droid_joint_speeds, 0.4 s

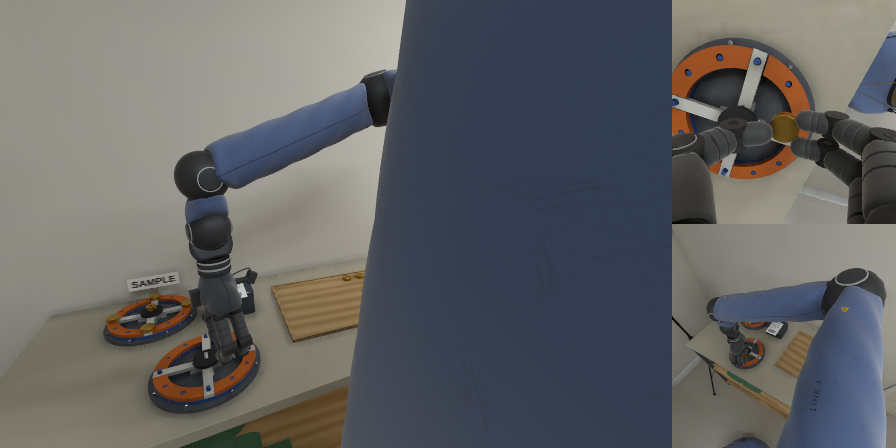R joints 96 5 -111 103 -69 1 -3, 638 141 77, 0 -1 -100, -99 -17 0, 20, tips 0 -23 158, 15 21 160, -15 18 160. Torso joints 817. Base. Camera 64 229 491, 82 -51 -26, -53 -85 -1

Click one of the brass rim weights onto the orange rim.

[-0.06, -0.19, -0.06, -0.06, 0.07, -0.04, 0.13, 0.97, 0.000, 0.000, 0.000, 0.000, 0.000, 0.000, 0.000, 0.000, 0.000, -0.002, 0.000, 0.000, -0.002]
